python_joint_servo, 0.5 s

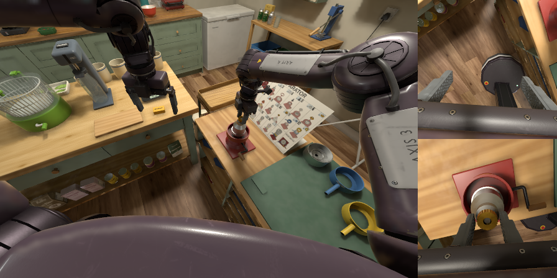R joints 108 3 -134 58 -60 37 -146, 621 -90 203, 0 0 -100, -91 -42 0, 39. L joints 145 39 -131 107 -77 38 147, 461 223 374, 0 0 -100, 0 -100 0, 110. Torso joints 781. Base. Camera 129 10 692, 58 7 -81, 12 -99 0
right.servo_j([1.892, 0.047, -2.346, 1.017, -1.053, 0.653, -2.553])
right.gripper.move(0.039)
left.servo_j([2.530, 0.676, -2.290, 1.869, -1.339, 0.658, 2.574])
left.gripper.move(0.110)
torso.move(0.781)
base.move(0.000, 0.000, 0.000)

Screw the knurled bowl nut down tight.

right.servo_j([1.890, 0.048, -2.345, 1.013, -1.053, 0.657, -2.551])
right.gripper.move(0.021)
